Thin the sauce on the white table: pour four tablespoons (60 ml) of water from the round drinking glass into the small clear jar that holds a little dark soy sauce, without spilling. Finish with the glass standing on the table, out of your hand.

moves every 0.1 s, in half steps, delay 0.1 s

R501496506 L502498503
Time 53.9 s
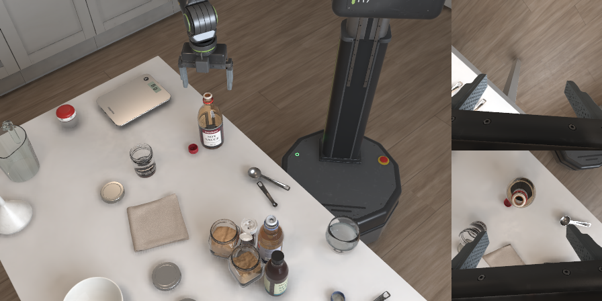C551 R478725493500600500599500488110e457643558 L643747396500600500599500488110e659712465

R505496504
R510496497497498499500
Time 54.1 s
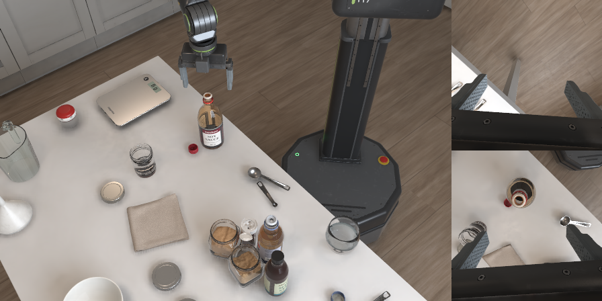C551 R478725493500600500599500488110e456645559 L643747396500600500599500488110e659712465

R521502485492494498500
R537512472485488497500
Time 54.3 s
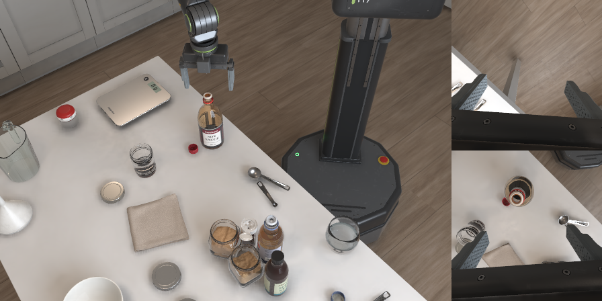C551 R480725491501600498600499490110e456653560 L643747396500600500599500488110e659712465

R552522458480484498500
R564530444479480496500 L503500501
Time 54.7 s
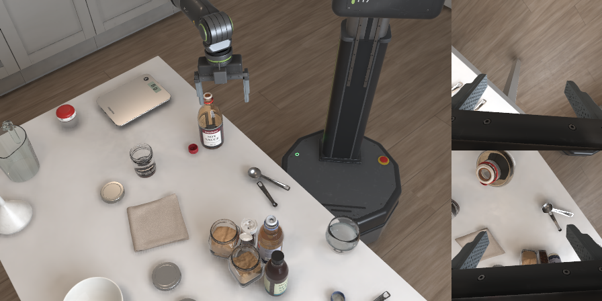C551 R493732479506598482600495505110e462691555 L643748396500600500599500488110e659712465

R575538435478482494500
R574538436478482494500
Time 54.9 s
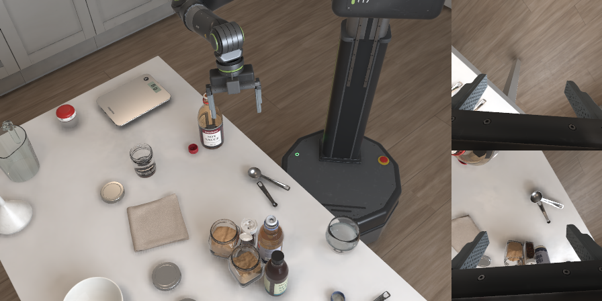C551 R501736472509596475599494513110e471708550 L643748396500600500599500488110e659712465

R575538438479482496500
R575536438479484496500
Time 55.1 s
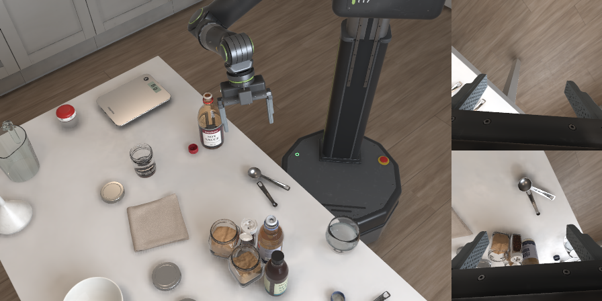C551 R509741465513594468598493520110e483720545 L643748396500600500599500488110e659712465

R572538437479484496500
R571538435479484496500
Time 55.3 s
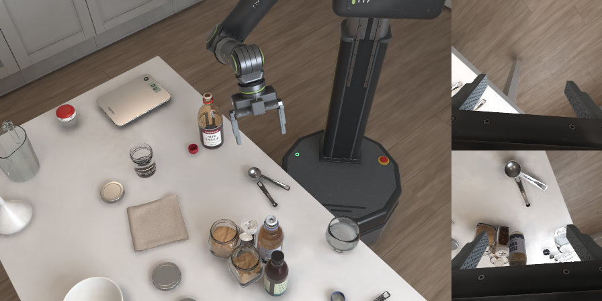C551 R517745457517591462596493527110e495730541 L643748396500600500599500488110e659712465

R572538437479484496500
R572538437479484496500
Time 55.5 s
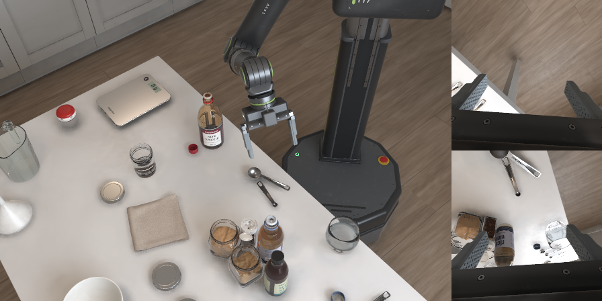C551 R525749450521588456594494533110e507736538 L643748396500600500599500488110e659712465

R572536437479484496500
R570536438480484493500
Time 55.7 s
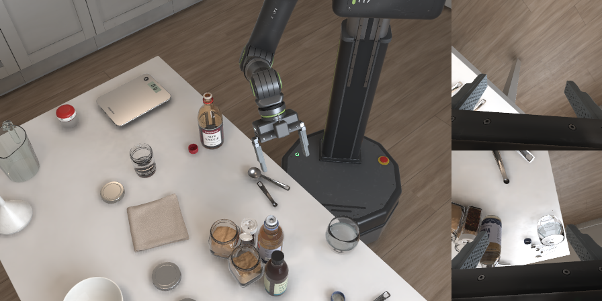C551 R533754443525584452592495539110e518740536 L643748396500600500599500488110e659712465

R570538438480484493500
R567540437479486496500
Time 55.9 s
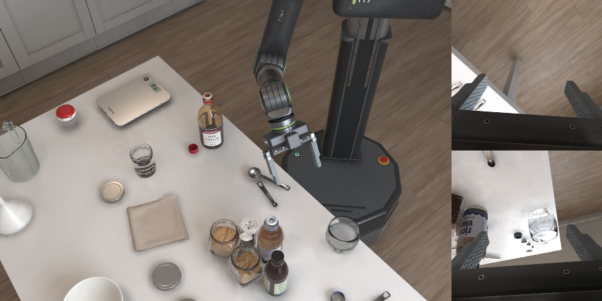C551 R541758436531579448589496546110e526741533 L643748396500600500599500488110e659712465

R562536443482486497500
R554530450484488496500
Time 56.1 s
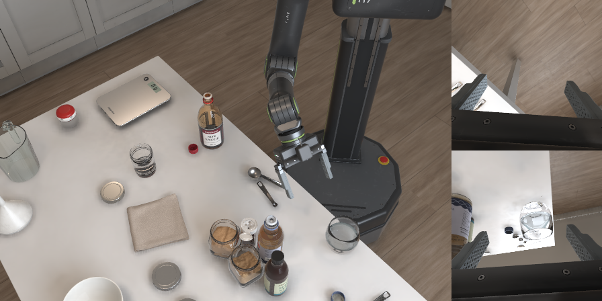C551 R548762429535575444586498551110e533742530 L643748396500600500599500488110e659712465

R540524462486492496500
R529518474492496498500
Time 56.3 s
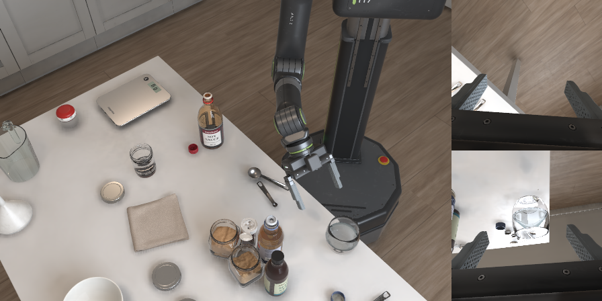C551 R553765424538572442584500554110e537742528 L643748396500600500599500488110e659712465

R519512482
R514510485497500499500
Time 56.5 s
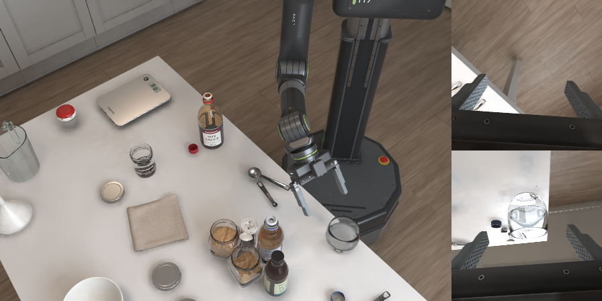C551 R555767422538571441584500555110e539742527 L643748396500600500599500488110e659712465

R507508491
hold
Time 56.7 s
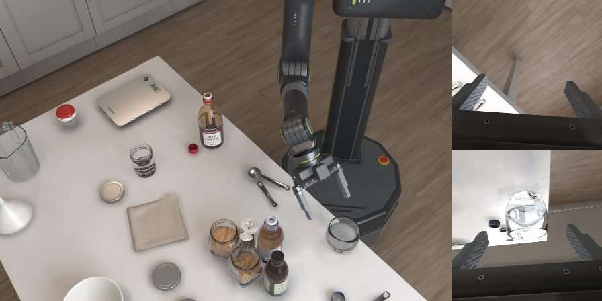C551 R556768421539571441584500555110e540741526 L643748396500600500599500488110e659712465

hold
R499498503
hold
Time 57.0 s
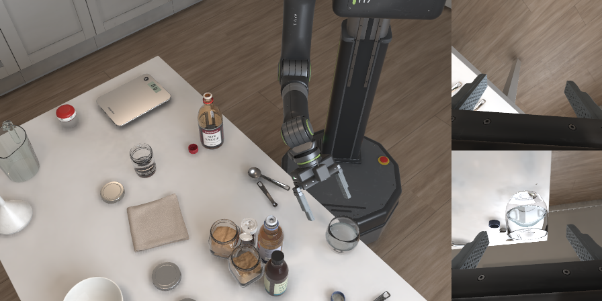C551 R556768421538571440584500554110e540742526 L643748396500600500599500488110e659712465

hold
R499498503
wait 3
R505506497
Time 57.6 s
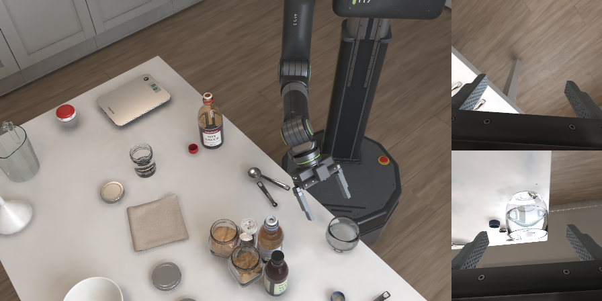C551 R556768421538570440584500554110e540742526 L643748396500600500599500488110e659712465

R509516488
R515528475
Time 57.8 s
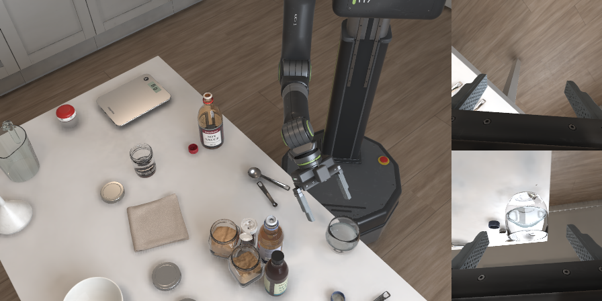C551 R557770419538570440584500554110e541741525 L643748396500600500599500488110e659712465

R524542465
R526548461
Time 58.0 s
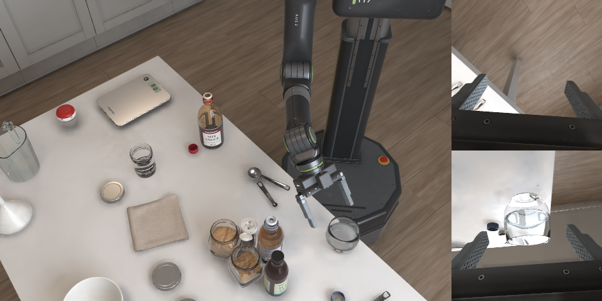C551 R560775415539570441584500555110e542740522 L643748396500600500599500488110e659712465

R524546463
R521538469500500500500
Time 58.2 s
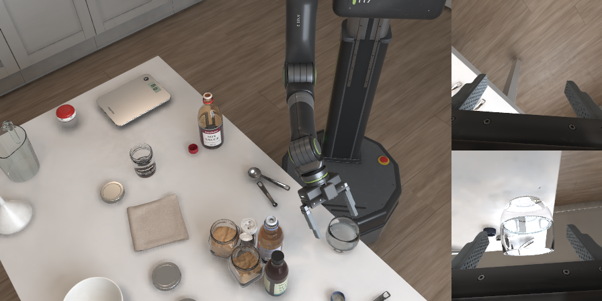C551 R563780411539571441584500555110e544739517 L643748396500600500599500488110e659712465

R518532475
R511524484
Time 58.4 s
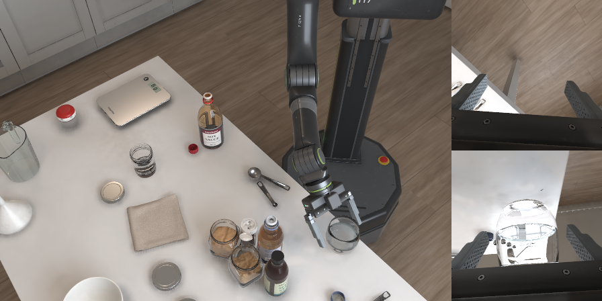C551 R565784408539571441584500555110e545737514 L643748396500600500599500488110e659712465

R507514489
R504506495
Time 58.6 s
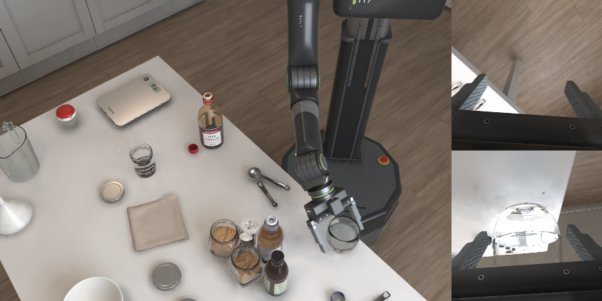C551 R566786406539571441584500555110e545737512 L643748396500600500599500488110e659712465

hold
hold
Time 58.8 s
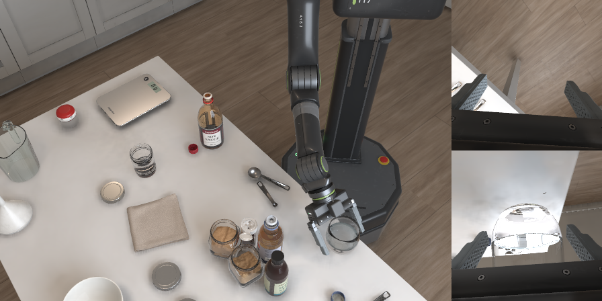C551 R566786406539571441584500555110e545736512 L643748396500600500599500488110e659712465

R499498503500500500460
R499498503500500500460
R499498503500500500460
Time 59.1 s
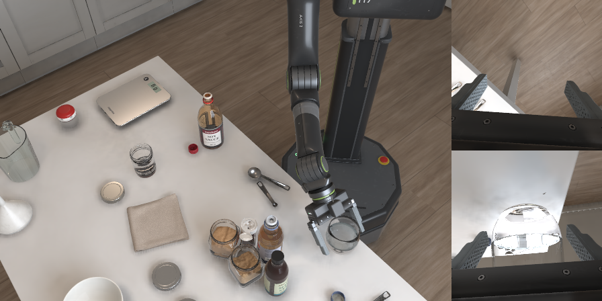C551 R566786406539571441584500555110e545736512 L643748396500600500599500488110e659712465

hold
R499498503500500500460
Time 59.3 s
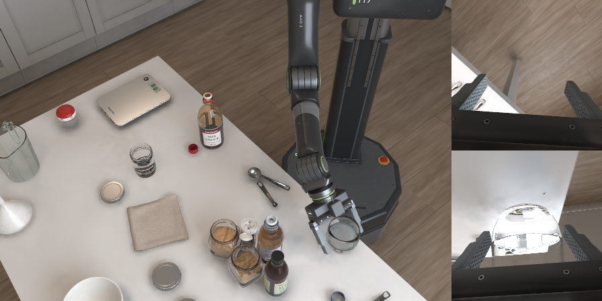C551 R566786406539571441584500555087e545736512 L643748396500600500599500488110e659712465

R499498503500500500460
R499498503500500500490
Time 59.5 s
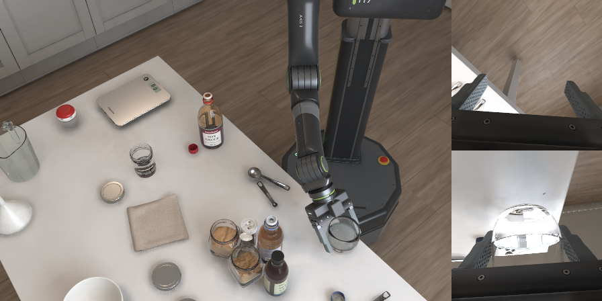C551 R566786406539571441584500555087e545736512 L643748396500600500599500488110e659712465

R499498503500500500490
R499498503500500500490
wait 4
R498488504
R492478507
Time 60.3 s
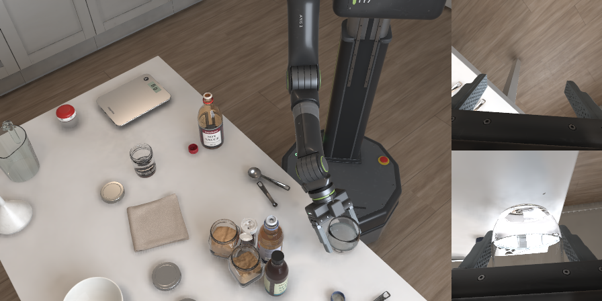C551 R566786406539571441584500555087e545737512 L643748396500600500599500488110e659712465

R482460513497508499500
R471448526498516501500
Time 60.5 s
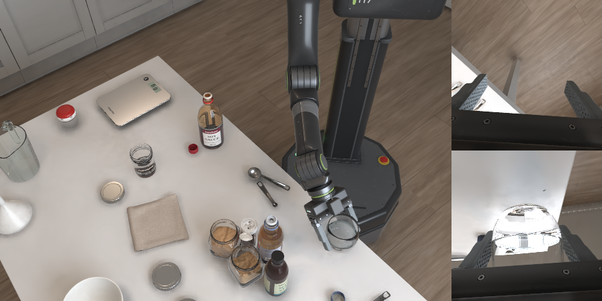C551 R564782407537571440585500553087e545738514 L643748396500600500599500488110e659712465

R458446539500524500500
R446450546499532498500
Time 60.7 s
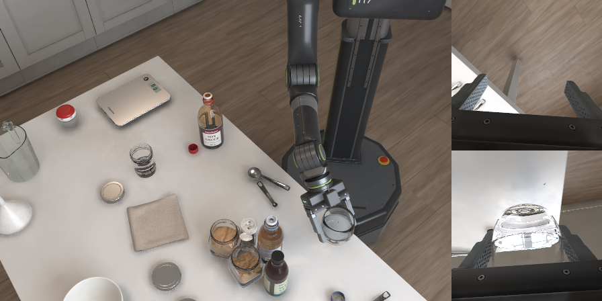C551 R559777411531571437589500545087e545740520 L643748396500600500599500488110e659712465

R433458551499536498500
R425464553500536500500
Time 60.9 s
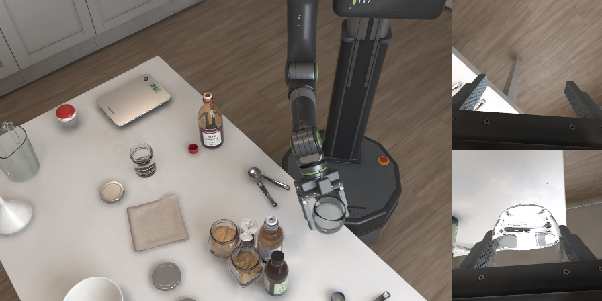C551 R552772417523571433595500532087e544742527 L643748396500600500599500488110e659712465

R419468555498536501500
R419472555498538501500
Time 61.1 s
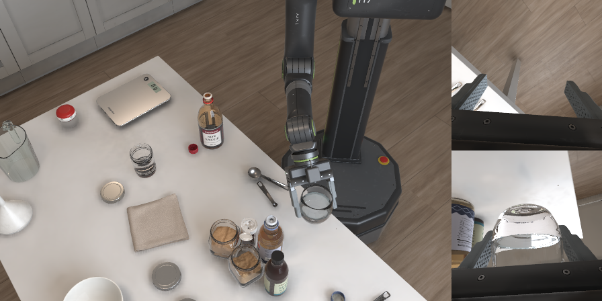C551 R543769423514571431598500519087e542743533 L643748396500600500599500488110e659712465

R418474553500538500500
R417476549500538500500
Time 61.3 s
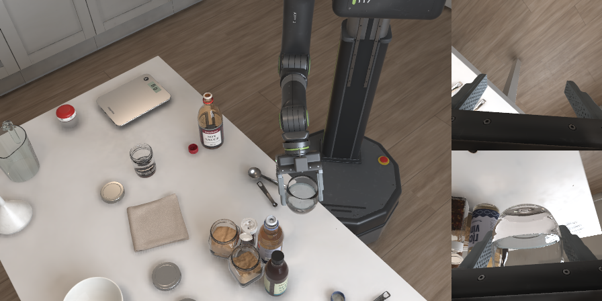C551 R534766428504571430600500505087e539744538 L643748396500600500599500488110e659712465

R416478547498538501500
R417480544498538501500
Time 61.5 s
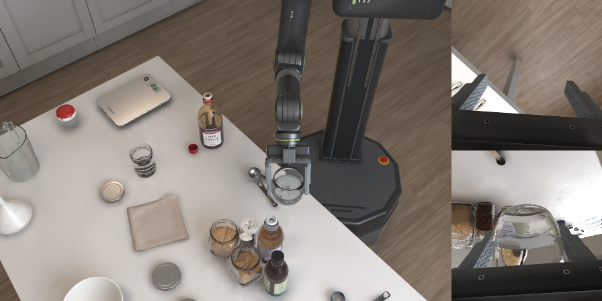C551 R525764433493571430600500491087e535744543 L643748396500600500599500488110e659712465

R419482543500536500500
R418482541500536500500
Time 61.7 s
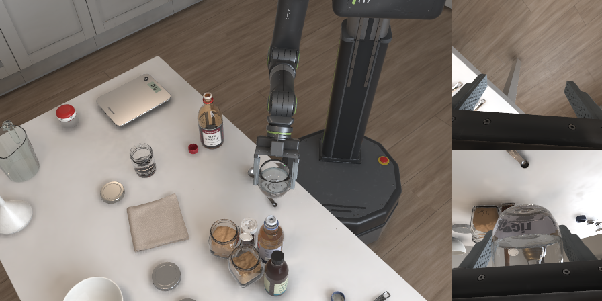C551 R516763438484571431597500477087e531744546 L643748396500600500599500488110e659712465

R417482540498538501500
R418484539498538501500
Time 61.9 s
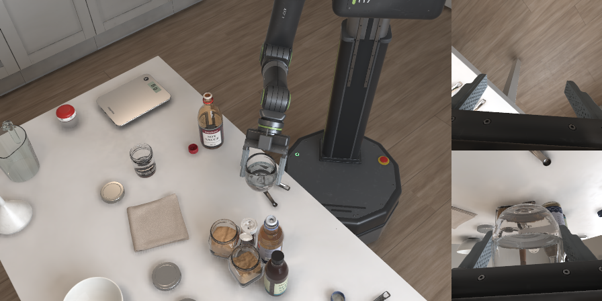C551 R507761442474571434593500463087e525743549 L643748396500600500599500488110e659712465

R419486536500538500500
R418484534500536500500
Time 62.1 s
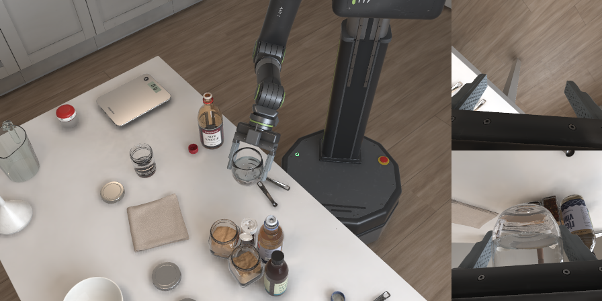C551 R498760446465571438587499450087e519741550 L643748396500600500599500488110e659712465

R418484530501536502500
R421486528501538502500
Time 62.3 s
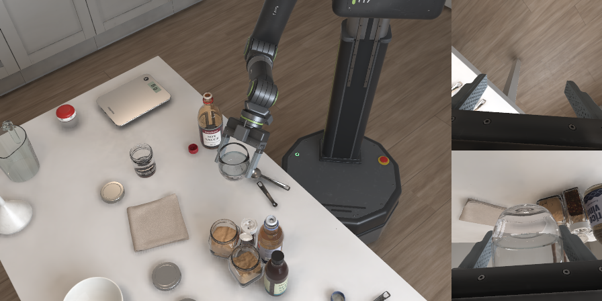C551 R488758449457571444579500439087e513739550 L643748396500600500599500488110e659712465

R430488523498536501500
R439490519498534501500
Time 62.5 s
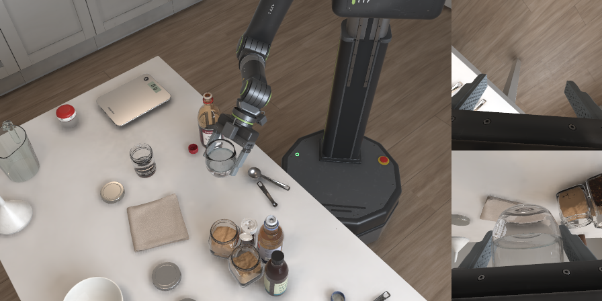C551 R480758451450571450570499428087e508737550 L643748396500600500599500488110e659712465

R451490515500530500500
R465490511501524502500
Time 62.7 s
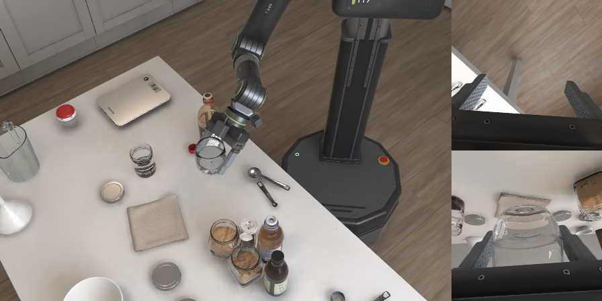C551 R474757452444571457561499421087e505736548 L643748396500600500599500488110e659712465

R479492508501514502500
R489494504500508500500
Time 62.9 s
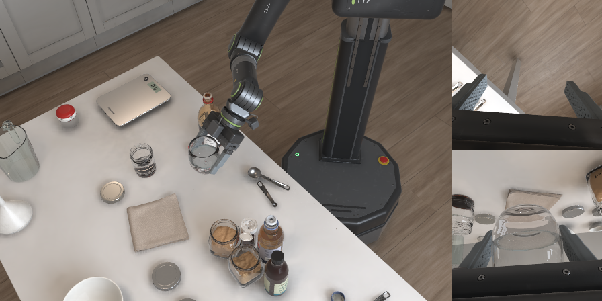C551 R471757453441571461556500417087e504735546 L643748396500600500599500488110e659712465

hold
hold
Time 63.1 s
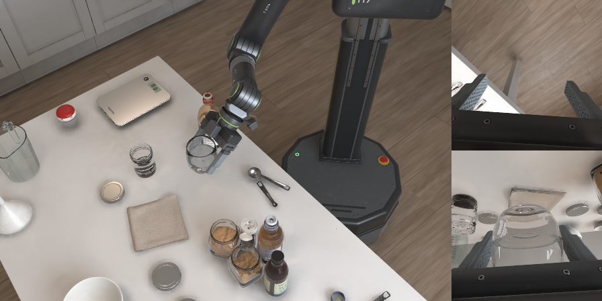C551 R470756453441571462554500416087e503735546 L643748396500600500599500488110e659712465

R502496503
hold
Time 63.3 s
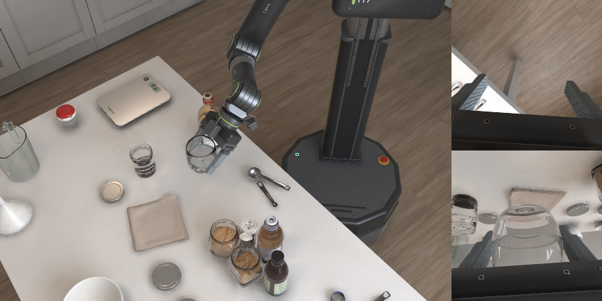C551 R470756453441571461555500416087e503735546 L643748396500600500599500488110e659712465

hold
hold
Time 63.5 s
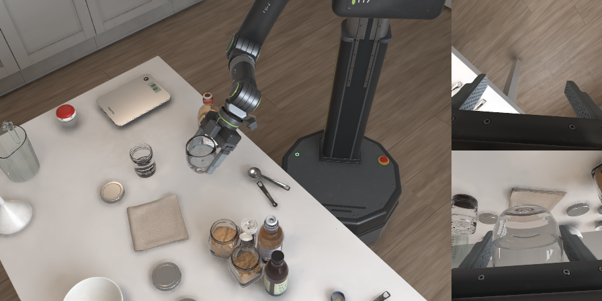C551 R470756453441571461555500416087e503735546 L643748396500600500599500488110e659712465

R504494502
R505494501
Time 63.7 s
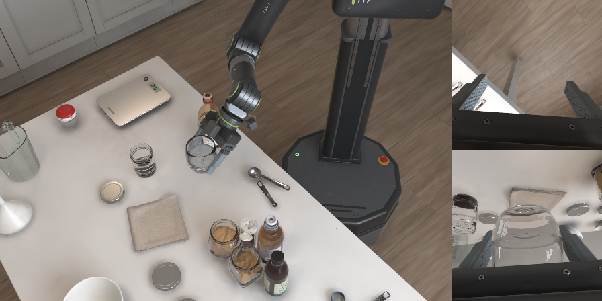C551 R470756453441571461555500416087e503735546 L643748396500600500599500488110e659712465

hold
hold
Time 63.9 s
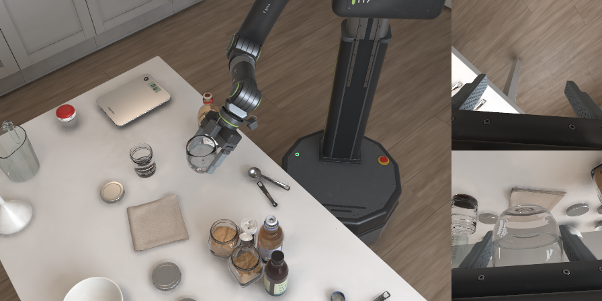C551 R471756453441571461555500416087e503735546 L643748396500600500599500488110e659712465

hold
R504496502501500497500
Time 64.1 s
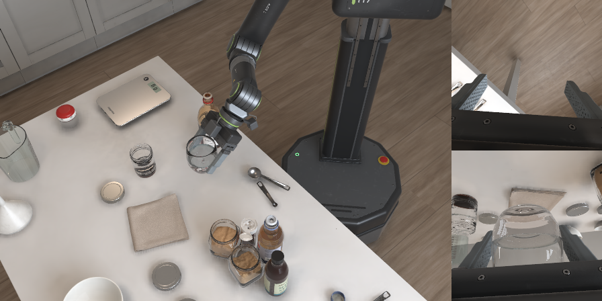C551 R471756453441571461555500416087e503735546 L643748396500600500599500488110e659712465

R504494502501500495500
R499494503503502489500
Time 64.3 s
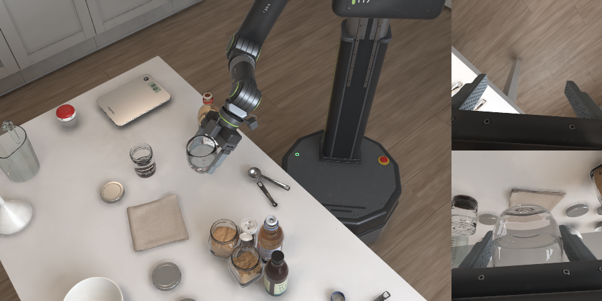C551 R471756453443573462555499416087e502735546 L643748396500600500599500488110e659712465

R494496506504506484500
R487500510505510481500
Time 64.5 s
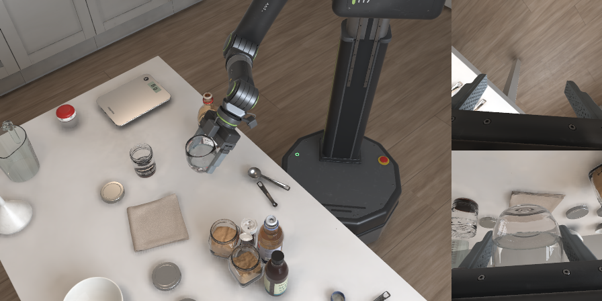C551 R470756454447577464553497415087e499732545 L643748396500600500599500488110e659712465

R480502514506514478500
R470504520506516478500
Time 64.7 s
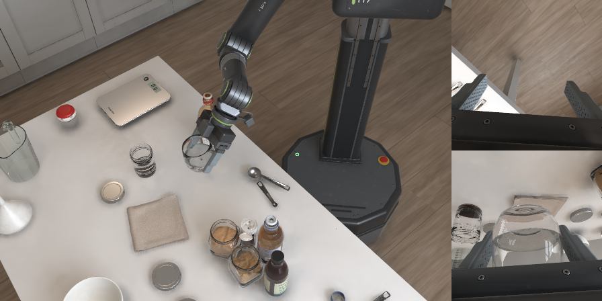C551 R468757455451582469548495412087e494729544 L643748396500600500599500488110e659712465

R462506522503520477500
R453508527503522477500
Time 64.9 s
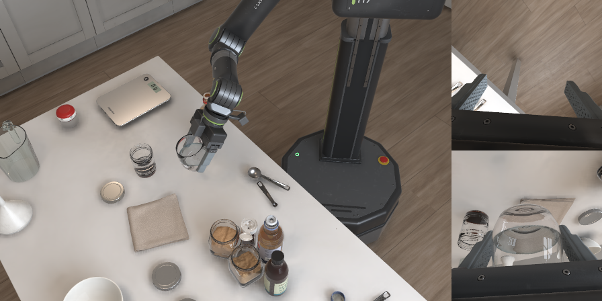C551 R463758457457586474541493409087e488725544 L643748396500600500599500488110e659712465

R449508532503524477500
R446508534502524476500
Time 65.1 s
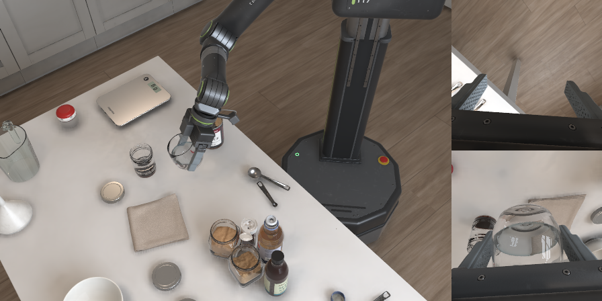C551 R457760460462590479532491406087e482720545 L643748396500600500599500488110e659712465

R446508534499524475500
R448506533497524476500
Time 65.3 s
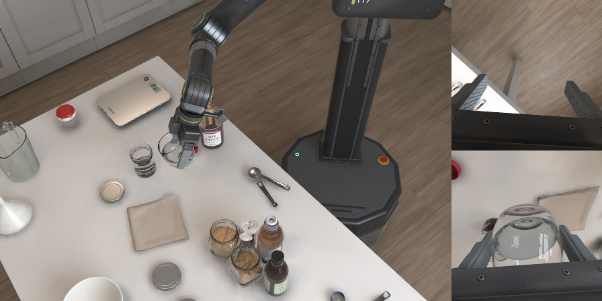C551 R451761463470594482522488403087e476714547 L643748396500600500599500488110e659712465

R453504530499522478500
R462502527499518478500
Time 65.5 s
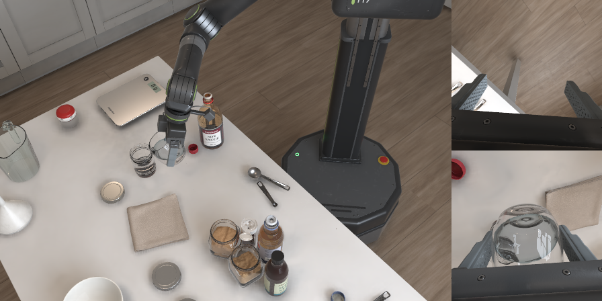C551 R445763467477596484512486402087e472709548 L643747396500600500599500488110e659712465

R473500521496516477500
R484498516494512474500
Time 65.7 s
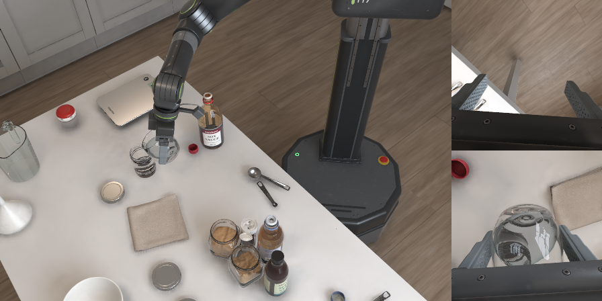C551 R442763469485597484504484401087e470705549 L643748396500600500599500488110e659712465

R493498511495508468500
R502500508492504454500
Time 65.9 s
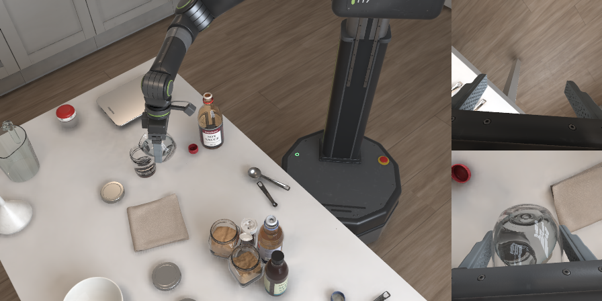C551 R441764470496598482499482402087e468702549 L643748396500600500599500488110e659712465

R509500504488502444500
R510496501489500462500
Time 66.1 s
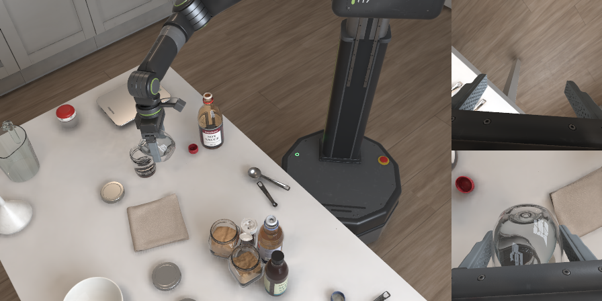C551 R441764470517596478494479402087e467700547 L643748396500600500599500488110e659712465

R511494498494500482500
R509494499498500492500
